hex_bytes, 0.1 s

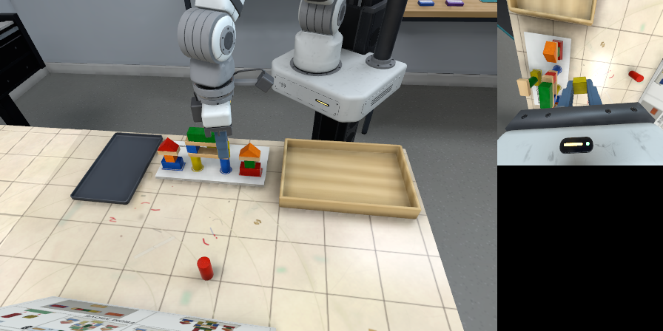R -70 405 460, 0 100 0, 8 0 -100, 24. Base. Camera 566, -3 71 71, 100 4 0

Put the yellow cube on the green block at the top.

7BD72B7A87FB80488EFFF800800800
